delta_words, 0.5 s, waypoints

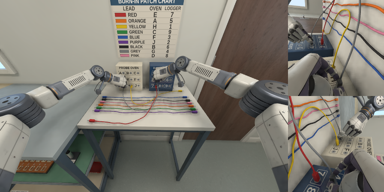R 92 294 624, -7 71 71, -99 1 -10, 6, tips 18 33 123, 15 65 125, 6 44 64, -10 42 57, -22 41 51. L -148 345 627, 9 70 70, -99 0 13, 7, tips 16 -32 124, 15 -64 125, 7 -44 66, -10 -41 61, -22 -41 54. Base. Head 0 34. Camera 398, 0 56 83, 100 0 0

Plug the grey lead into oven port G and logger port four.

R left 4 down 3 near 20 cw 3 open 1t498497501i500498500m500499507r500498508l501498507 L right 3 down 2 near 18 ccw 3 open 1t500501500i500501500m500502507r500501505l502502505 B500500500 E499500
